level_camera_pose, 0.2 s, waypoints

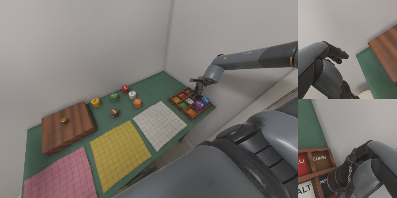R 349 474 508, 15 99 0, 28 -4 96, 45, tips 17 15 123, 26 77 125, 6 76 124, -14 42 57. L -555 319 64, 1 100 0, 66 0 -75, 96, tips 17 13 122, 29 -106 123, 6 -107 125, -18 -107 121. Base. Head -26 49. Camera 1378, 0 75 66, 100 0 0
R587619377515599500528496596045t500500500i500500500m500500500r500500500 L361580266501600500566500425096t500500500i500500500m500500500r500500500 B500500500 E500500

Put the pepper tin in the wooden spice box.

R589624378514599500528496596030t502520496i499490499m500490498
